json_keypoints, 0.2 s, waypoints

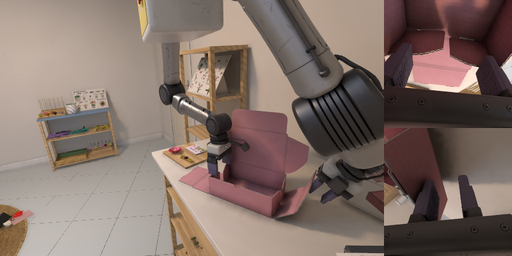R 344 -236 893, -33 43 -84, 50 -67 -54, 31. L 141 33 888, 1 -1 -100, -80 -60 0, 94. Base. Camera -136 -646 1293, 23 92 -31, 96 -27 -7
{"right": {"points": [383.3, -288.4, 993.9, 331.0, -219.1, 907.2, 356.7, -253.3, 879.4]}, "left": {"points": [140.6, 34.1, 1008.0, 96.0, -1.2, 888.0, 186.8, 67.5, 888.1]}, "base": [0.0, 0.0, 0.000]}

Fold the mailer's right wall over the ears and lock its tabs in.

{"right": {"points": [357.2, -254.8, 991.0, 297.4, -174.9, 912.7, 338.9, -229.9, 868.0]}, "left": {"points": [139.4, 36.7, 1000.6, 94.4, 2.4, 880.4, 185.3, 71.1, 880.8]}, "base": [0.0, 0.1, 0.000]}
